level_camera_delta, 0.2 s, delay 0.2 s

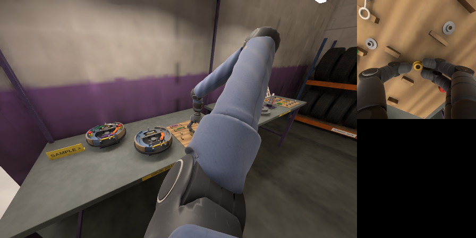R 147 572 850, 0 100 0, 87 0 -50, 21, tips 0 -23 159, 15 21 160, -15 21 161. Base. Head -76 27. Camera 578, 0 46 89, 100 0 0

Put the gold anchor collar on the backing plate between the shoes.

R500503500500500500501t500500500i500500500m500500500
